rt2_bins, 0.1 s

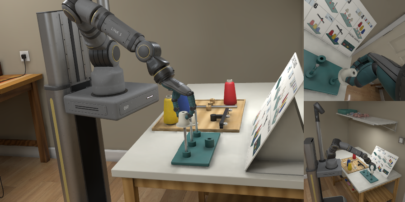R 510 -173 910, 0 -2 -100, 100 -4 0, 23, tips 13 20 104, 18 55 105, 3 55 105. Base. Camera 1057 -1073 1246, -57 78 -26, 82 57 -9

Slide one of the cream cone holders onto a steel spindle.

0 128 129 125 128 128 128 231 128 128 128 128 128 128 128 128 128 128 128 128
